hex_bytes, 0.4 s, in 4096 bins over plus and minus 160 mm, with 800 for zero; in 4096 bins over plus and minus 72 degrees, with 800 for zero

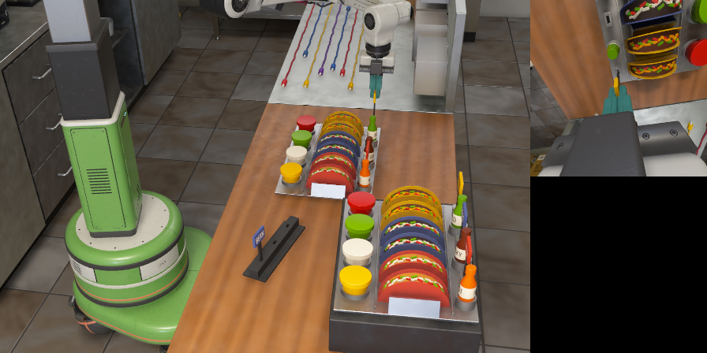R 278 945 1767, -1 100 -1, -98 0 21, 4. Base. Camera 1917, -2 57 82, 100 4 0

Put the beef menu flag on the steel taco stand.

7EE8018AA800800800FEB800800800
